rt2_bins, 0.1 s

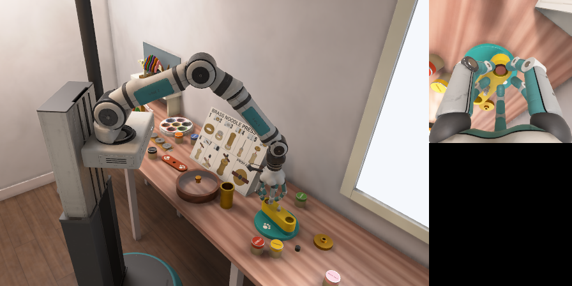R 672 -3 106, 0 0 -100, 96 27 0, 43, tips 0 -29 147, 28 -9 147, 18 23 147, -17 24 147, -28 -9 147. Base. Camera 427 -1064 1004, 0 85 -52, 100 2 4

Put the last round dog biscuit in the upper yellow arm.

0 128 128 131 128 128 128 188 128 129 128 127 129 128 127 127 128 128 127 128 129 128 128 128 128 128
